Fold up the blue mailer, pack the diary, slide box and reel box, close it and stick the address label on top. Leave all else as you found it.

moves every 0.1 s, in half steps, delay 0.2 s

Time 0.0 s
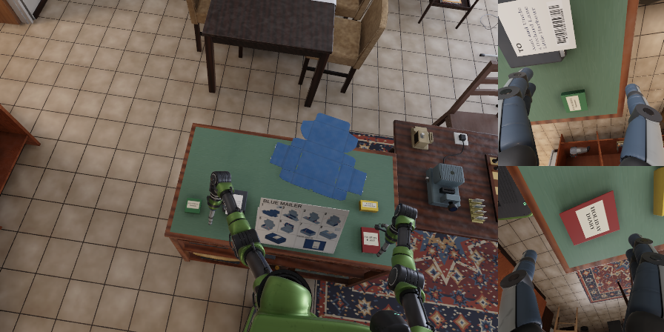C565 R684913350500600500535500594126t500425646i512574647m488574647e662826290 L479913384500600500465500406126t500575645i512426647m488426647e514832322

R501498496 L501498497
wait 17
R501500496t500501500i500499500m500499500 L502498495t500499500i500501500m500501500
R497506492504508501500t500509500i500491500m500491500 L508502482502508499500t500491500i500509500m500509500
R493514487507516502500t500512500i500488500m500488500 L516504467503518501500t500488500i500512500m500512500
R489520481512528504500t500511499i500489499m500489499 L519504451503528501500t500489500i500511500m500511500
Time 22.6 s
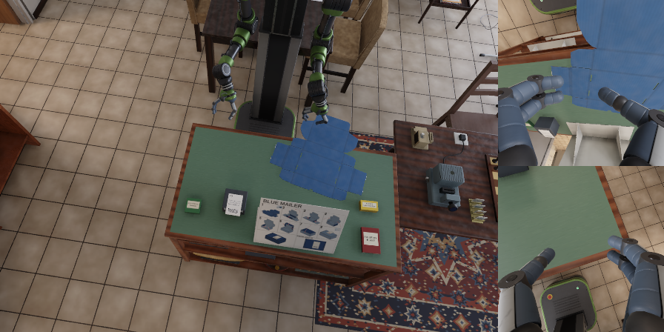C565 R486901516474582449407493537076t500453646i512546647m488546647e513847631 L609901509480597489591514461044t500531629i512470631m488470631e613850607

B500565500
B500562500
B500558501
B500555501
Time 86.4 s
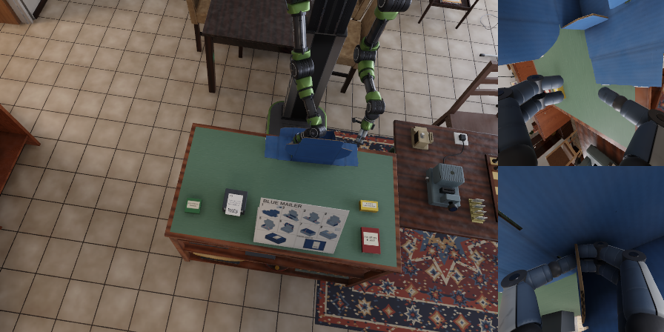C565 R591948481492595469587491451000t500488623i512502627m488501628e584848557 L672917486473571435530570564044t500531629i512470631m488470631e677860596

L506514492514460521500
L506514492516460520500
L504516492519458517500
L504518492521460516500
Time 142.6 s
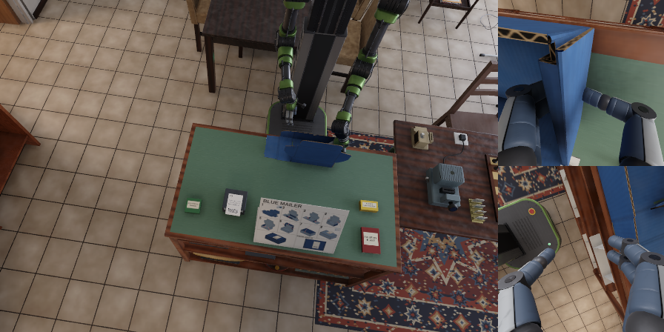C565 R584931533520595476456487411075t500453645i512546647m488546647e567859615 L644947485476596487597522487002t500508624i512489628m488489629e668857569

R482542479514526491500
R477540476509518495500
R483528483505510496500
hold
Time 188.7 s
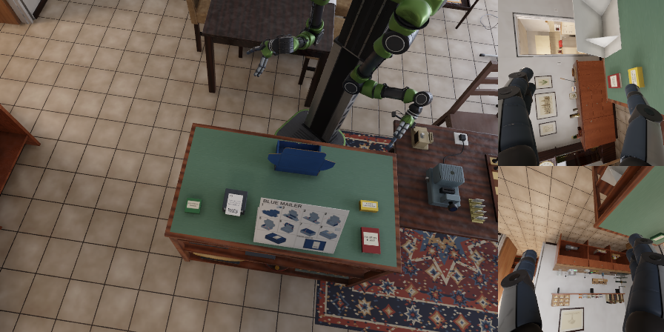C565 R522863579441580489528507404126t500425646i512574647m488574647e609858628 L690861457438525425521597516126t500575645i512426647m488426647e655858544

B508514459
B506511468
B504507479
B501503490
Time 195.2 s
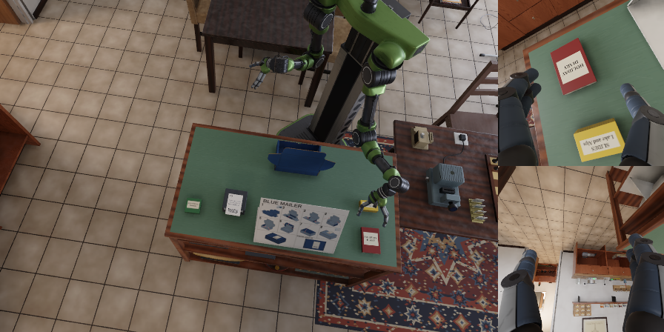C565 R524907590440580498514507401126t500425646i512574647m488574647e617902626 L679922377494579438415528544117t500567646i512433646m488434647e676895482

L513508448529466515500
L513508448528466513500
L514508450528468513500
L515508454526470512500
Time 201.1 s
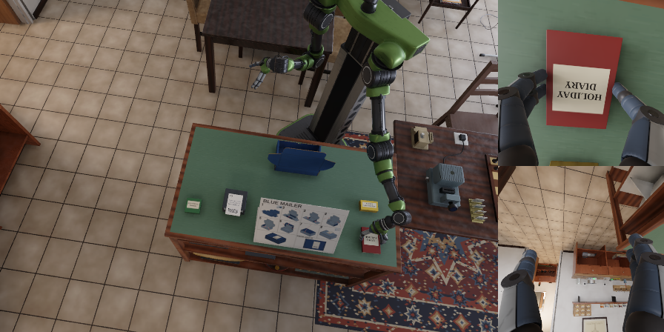C565 R524907590440580498514507401126t500425646i512574647m488574647e617902626 L683943357498596473400500508089t500553645i512446647m488446646e681874454

L488434562502488495500
L480454588504484492500
L476468611505480490500
L473474622507476489500
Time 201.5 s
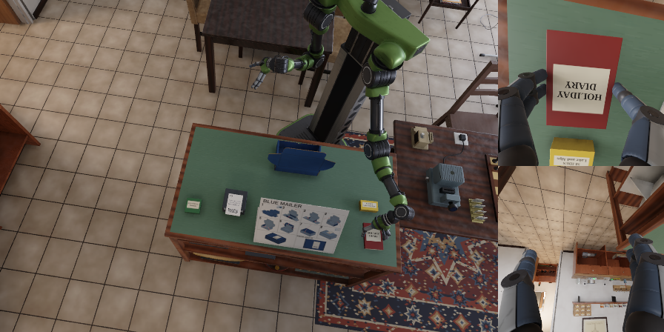C565 R524907590440580498514507401126t500425646i512574647m488574647e617902626 L683932362500596473400502505089t500553645i512446647m488446646e680880460

L474476628509474488500
L472478629509474488500
L470478632508474487500
L472478631507474483500
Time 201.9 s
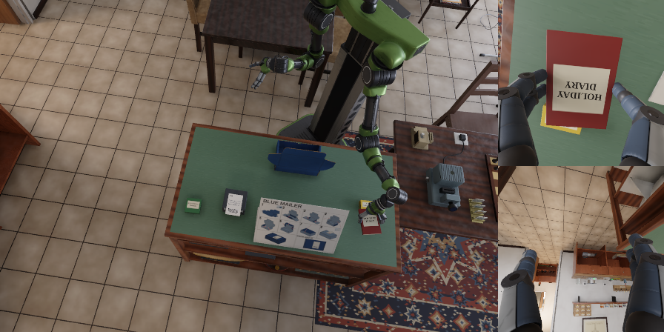C565 R524907590440580498514507401126t500425646i512574647m488574647e617902626 L679927381510597477401508492089t500553645i512446647m488446646e674893478

L472478631507474478500
L472478631506476475500
L472478631504476471500
L472476631504476469500
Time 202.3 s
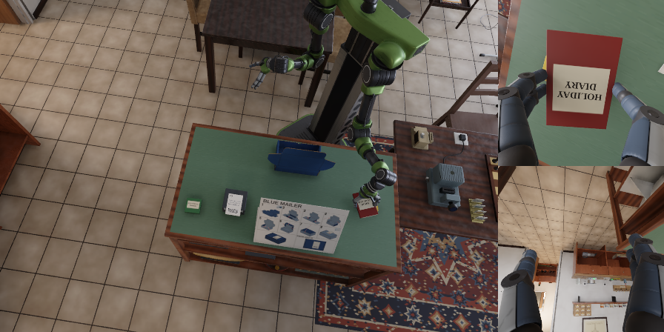C565 R524907590440580498514507401126t500425646i512574647m488574647e617902626 L673923406524596484405520476089t500553645i512446647m488446646e667902500

L472476629503474467500
L472478629503474467500
L472478629501476468500
L469480628502478470500
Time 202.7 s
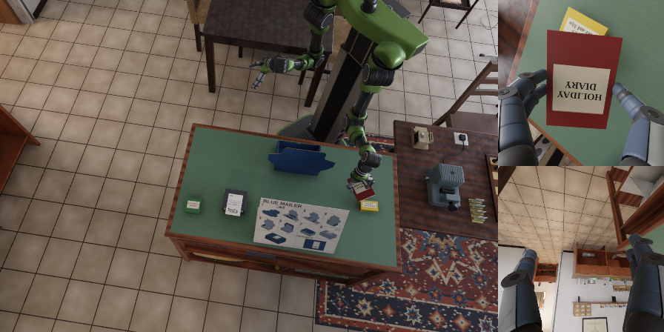C565 R524907590440580498514507401126t500425646i512574647m488574647e617902626 L669920426541591489413535465089t500553645i512446647m488446646e665904514

L456482622504486475500
L440484613505496485500
L420490598506510498500
L404494583507522508500
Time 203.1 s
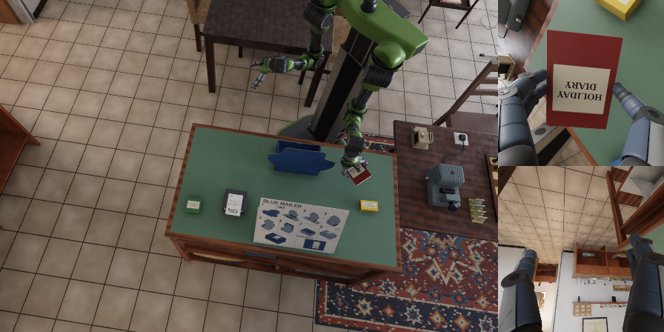C565 R524907590440580498514507401126t500425646i512574647m488574647e617902626 L663916450558581497427551455089t500553645i512446647m488446646e669903532

L391498571508532516500
L384500562510536522500
L383500559509538524500
L382502557509540526500
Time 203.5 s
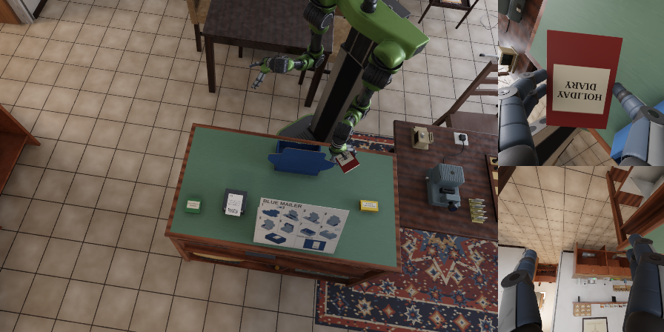C565 R524907590440580498514507401126t500425646i512574647m488574647e617902626 L649915463556583493421550464089t500553645i512446647m488446646e674903534

L387502551508538527500
L392502543506536528500
L404504528502530529500
L416506513499526532500
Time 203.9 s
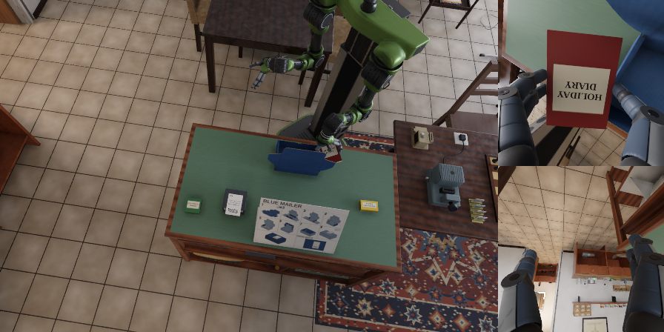C565 R524907590440580498514507401126t500425646i512574647m488574647e617902626 L626915473539591485408538487089t500553645i512446647m488446646e677903531

L431508497495522534500
L441508485493518534500
L448508480492514532500
L454508478492514531500
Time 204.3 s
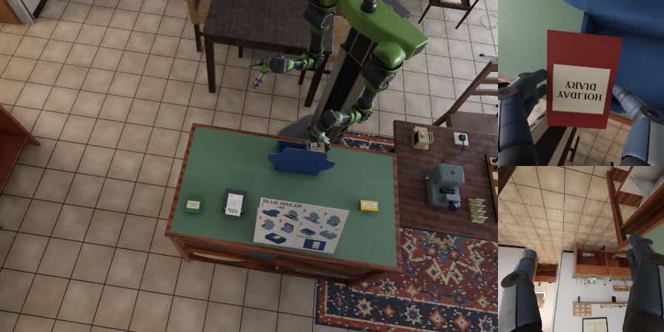C565 R524907590440580497514507401126t500425646i512574647m488574647e617902626 L612917475520596479402521501089t500553645i512446647m488446646e678903531

L459508481490512527500
L469506484493508522500
L481502490495504515500
L492500496
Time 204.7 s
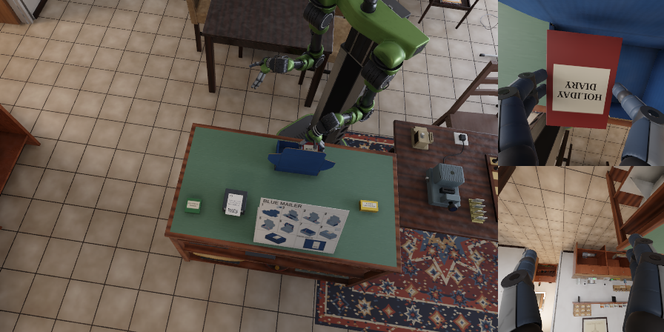C565 R524907590440580497514507401126t500425646i512574647m488574647e617902626 L603918472502596474400505508089t500553645i512446647m488446646e680902533

hold
hold
hold
hold
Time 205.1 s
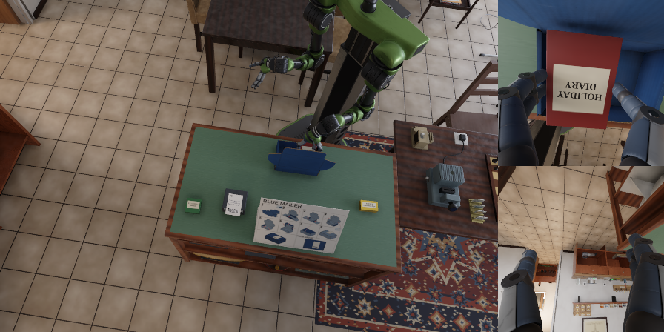C565 R524907590440580497514507401126t500425646i512574647m488574647e617902626 L602919471498596472400500509089t500553645i512446647m488446646e681902534

hold
L502500499
hold
hold
L501500502
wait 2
L494514502500502500500
L489532504
L489552504
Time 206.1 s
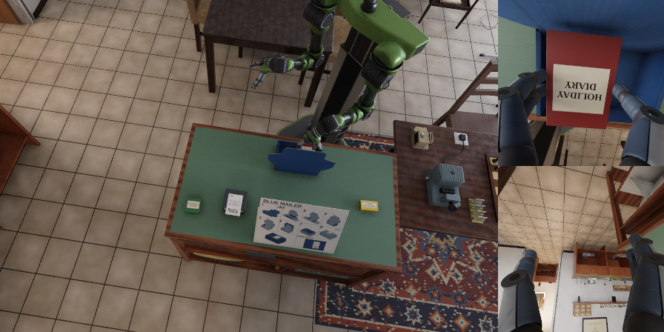C565 R524907590440580497514507401126t500425646i512574647m488574647e617902626 L602919470498596472400500509089t500553645i512446647m488446646e681902534

L494562502
L498568501
L501570502
L503568501
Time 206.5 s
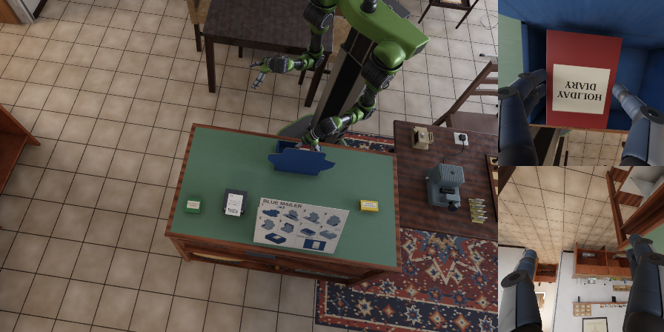C565 R524907590440580497514507401126t500425646i512574647m488574647e617902626 L600927471498596472401501510089t500553645i512446647m488446646e682901535

L503562501
L503550501
L501538502
hold
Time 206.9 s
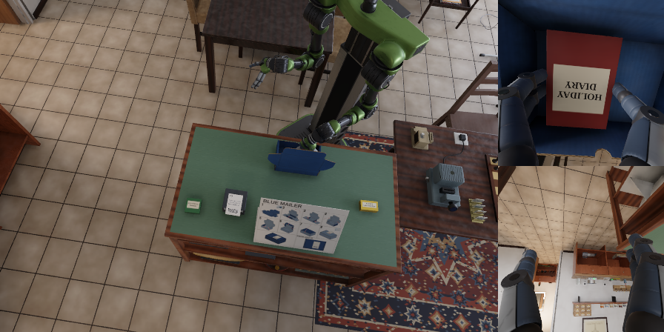C565 R524907590440580497514507401126t500425646i512574647m488574647e617902626 L600939471498596472401501510089t500553645i512446647m488446646e685901537

L501508502
L503502501
hold
hold
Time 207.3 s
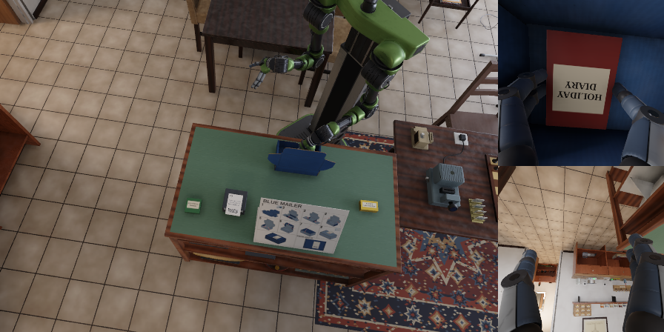C565 R524907590440580497514507401126t500425646i512574647m488574647e617902626 L600943471498596472401501510089t500553645i512446647m488446646e686900537

L500498500500500500500
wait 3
Lt500488500i500511500m500511501
L503500501t500498500i500502500m500502500
Lt500501500i500499500m500499500
Lt500502500i500497500m500497500
Lt500503500i500496500m500496500
Lt500505500i500495500m500495500
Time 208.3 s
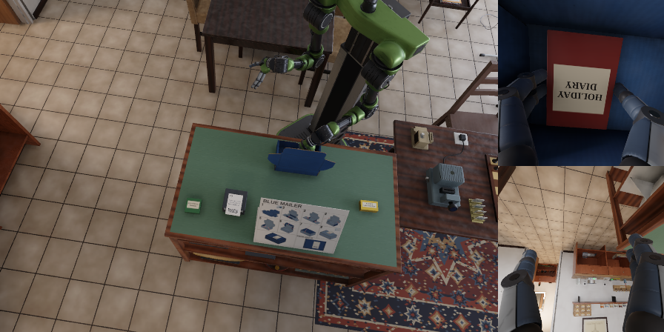C565 R524907590440580497514507401126t500425646i512574647m488574647e617902626 L600943471498596472401501510094t500556645i512444647m488444646e686900537

Li500498500
Lt500502500
Lm500500501
L500500500501500502500
L501490502m500501500
L501468502m500502500
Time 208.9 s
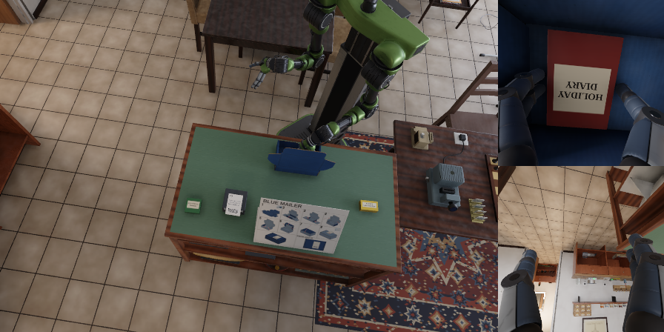C565 R524907590440580497514507401126t500425646i512574647m488574647e617902626 L600943471498596472401501510102t500560645i512441647m488440647e686900537

L501440502
L500412500500500500500
L501404504503494497500
L505414513505484490500
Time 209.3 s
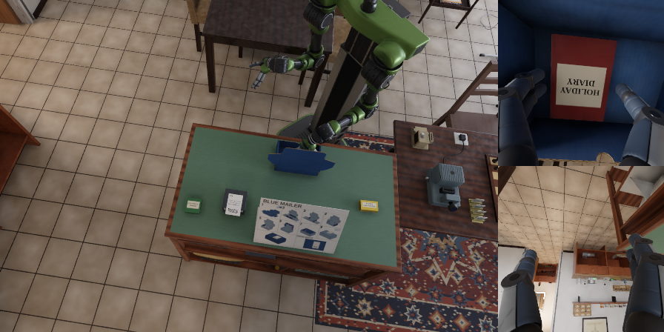C565 R524907590440580497514507401126t500425646i512574647m488574647e617902626 L600937471497596472401500511101t500560645i512441647m488442646e685900537

L509436520507472485500
L517456524510464480500
L530470519510460480500
L550476508510458480500
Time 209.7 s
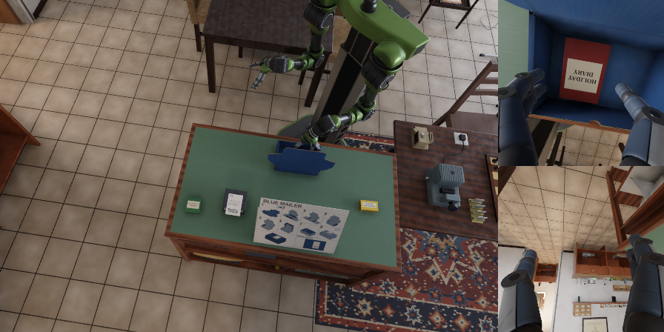C565 R524907590440580497514507401126t500425646i512574647m488574647e617902626 L601923473505597475400506500101t500560645i512441647m488442646e681902533

L573482495510458480500
L598484482510456480500
L615486472510456480500
L626486466508456480500
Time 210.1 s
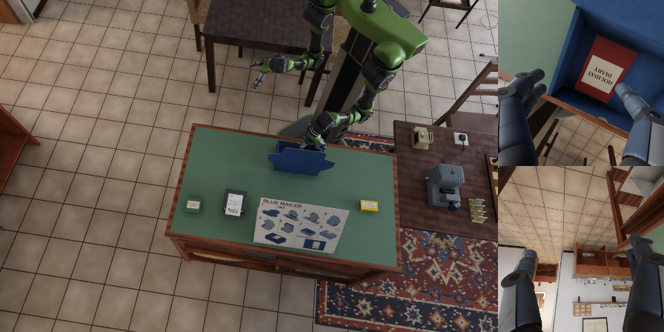C565 R524907590440580497514507401126t500425646i512574647m488574647e617902626 L612919474524596486406520474101t500560645i512441647m488442646e678903530

L630486464508458482500
L631488462508458482500
L629488456507458483500
L624488443502456487500
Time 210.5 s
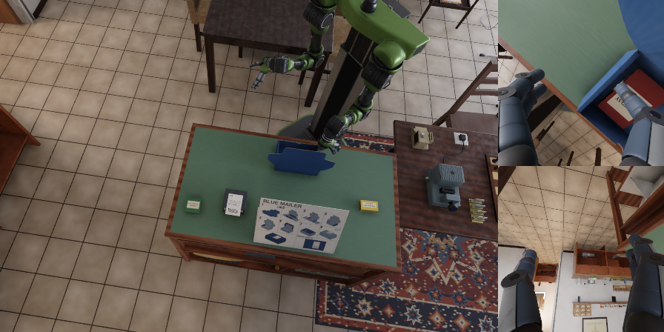C565 R524907590440580497514507401126t500425646i512574647m488574647e617902626 L634917468535594499418531452101t500560645i512441647m488442646e676902535

L617490429495456493500
L606492411489456500500
L596492400484458503500
L590494394480458505500
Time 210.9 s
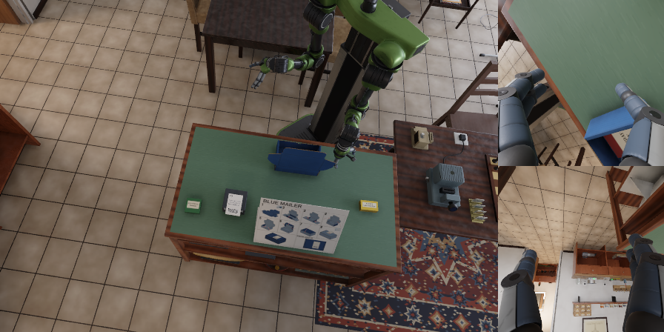C565 R524907590440580497514507401126t500425646i512574647m488574647e617902626 L654915457538592509435534432101t500560645i512441647m488442646e669903533

L585496393479460507500
L579502395479460507500
L572508398479462507500
L562514401481464507500
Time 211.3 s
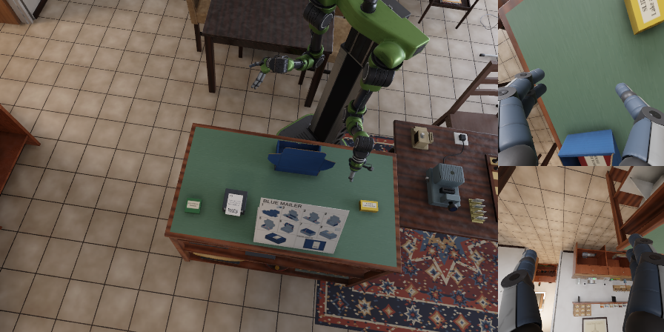C565 R524907590440580497514507401126t500425646i512574647m488574647e617902626 L669915439531595508453523415101t500560645i512441647m488442646e665904522

L556520406481466507500
L548526409481468507500
L544530410480470505500
L542530411483470506500
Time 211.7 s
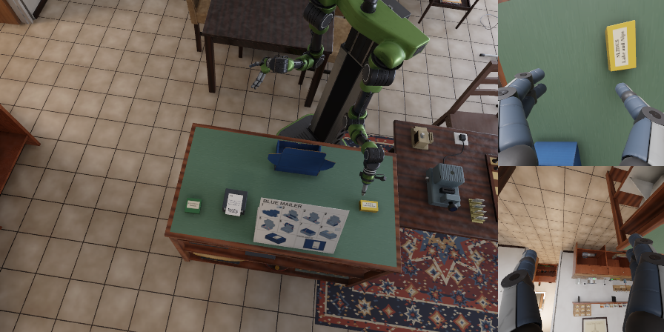C565 R524907590440580497514507401126t500425646i512574647m488574647e617902626 L677917424526596506469514406101t500560645i512441647m488442646e665904514

L541528418483472506500
L535524430485476505500
L526518448488482502500
L515510469
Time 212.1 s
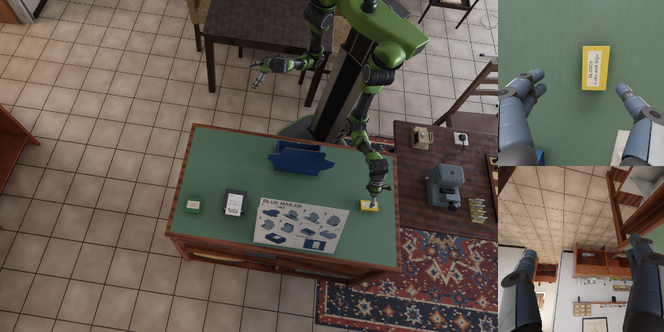C565 R524907590440580497514507401126t500425646i512574647m488574647e617902626 L685923408522598501488503401101t500560645i512441647m488442646e667903504

L506504487496496501500
hold
hold
hold
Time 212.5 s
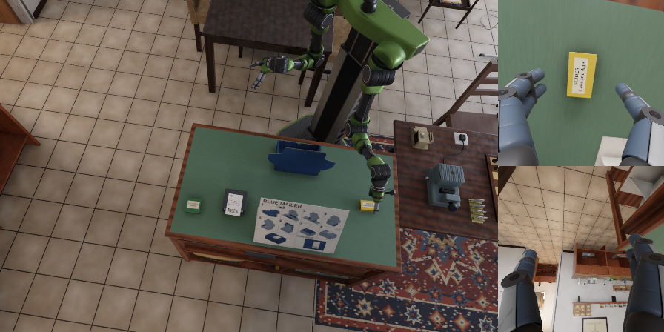C565 R524907590440580498514507401126t500425646i512574647m488574647e617902626 L687925404521598499493501400101t500560645i512441647m488442646e667902502

hold
L501508502t500496500i500503500m500503500
L501522502t500488500i500511500m500511500
L501538504t500491500i500506500m500506500
L499546504500502500500t500494501i500505501m500505501
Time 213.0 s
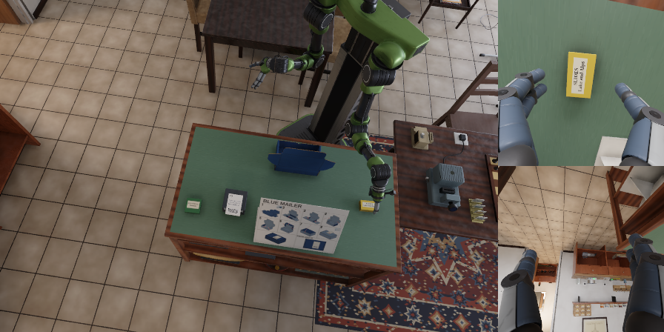C565 R524907590440580498514507401126t500425646i512574647m488574647e617902626 L687925404521598499492500400097t500557645i512443647m488444646e667902502

L499550504t500497500i500503500m500503500
L501548502t500497500i500505500m500505500
L501546502
L501540502t500493500i500504500m500504500
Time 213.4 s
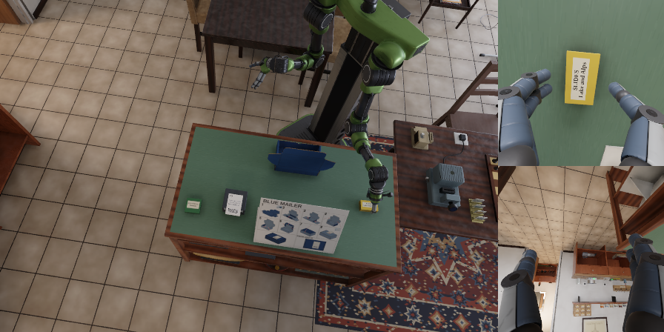C565 R524907590440580498514507401126t500425646i512574647m488574647e617902626 L687933404521598499492501400081t500549645i512451647m488451647e667903504

L501534502t500487499i500509500m500509500
L501526502t500501500i500501500m500501500
L501516502m500498500
hold
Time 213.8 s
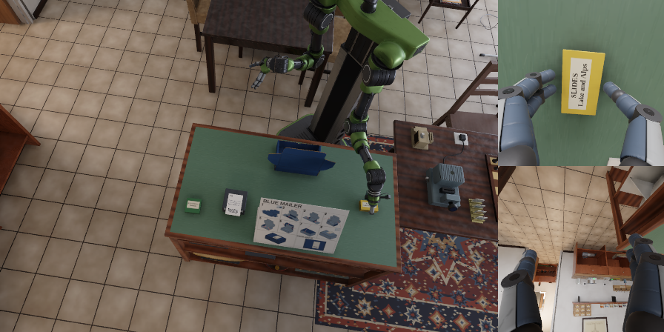C565 R524907590440580498514507401126t500425646i512574647m488574647e617902626 L687941404521598499492501400065t500540645i512458647m488458647e667903506

Li500498500
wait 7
Lt500491500i500508500m500508500
Lt500488500i500512500m500512500
Lt500488500i500512500m500512500
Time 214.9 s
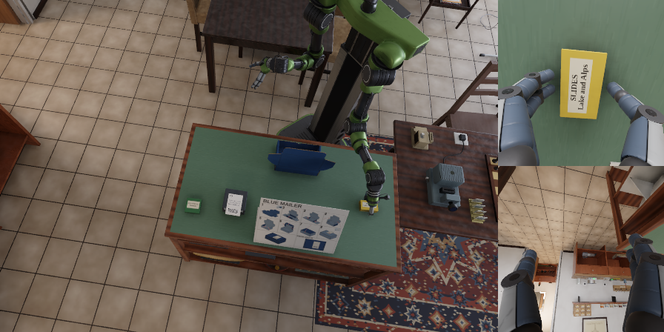C565 R524907590440580498514507401126t500425646i512574647m488574647e617902626 L687942404521598499492500400075t500546645i512455647m488455647e667903507

Lm500507500
Lt500495499i500504499m500504499
Lt500489497i500508498m500508498
Lt500482495i500513497m500513497
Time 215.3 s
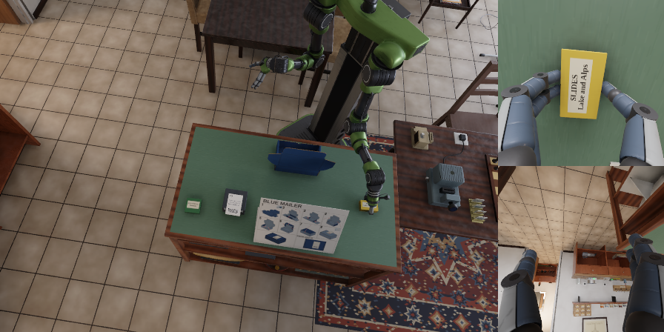C565 R524907590440580498514507401126t500425646i512574647m488574647e617902626 L687942404521598499492500400052t500535645i512466647m488466647e667903507

L501496502i500514497m500514497
Lt500482496i500515497m500516497
hold
hold
hold
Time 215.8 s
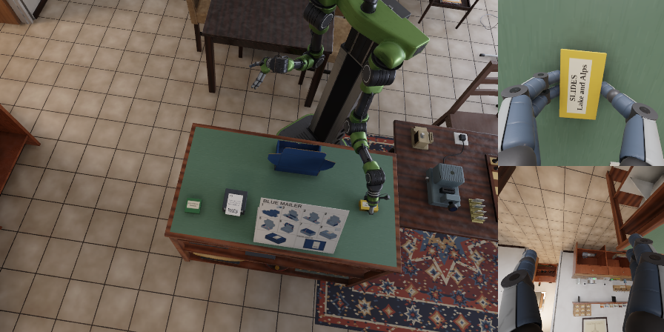C565 R524907590440580498514507401126t500425646i512574647m488574647e617902626 L687942404521598499492500400049t500533644i512466646m488467646e667903507

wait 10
L501474504
L500450506500502500500
L492430518502506499500
L483424536506512498500
L470432564511522496500
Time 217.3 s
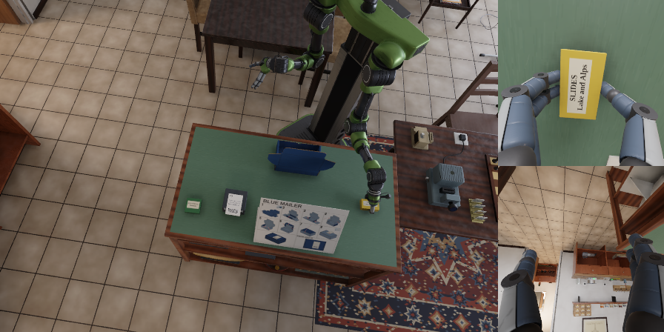C565 R524907590440580498514507401126t500425646i512574647m488574647e617902626 L686936405521598499490501400049t500533644i512467646m488467646e667903506

L459442587517530494500
L450450605521536493500
L445452613523540492500
L441458614523542492500
